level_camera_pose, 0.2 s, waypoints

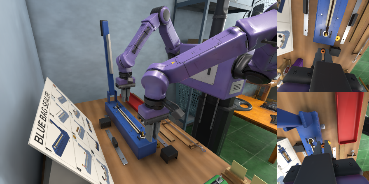R -62 324 702, -1 100 0, 86 1 50, 13. L 56 323 396, -1 100 1, 86 0 50, 13. Base. Camera 1231, 1 37 93, 100 -3 0
R485581426499600500586501550013 L514581349499600501586500550013 B500500500

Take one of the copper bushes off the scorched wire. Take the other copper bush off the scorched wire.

R491593428500600500587500550000 L516594344500600500587500549000
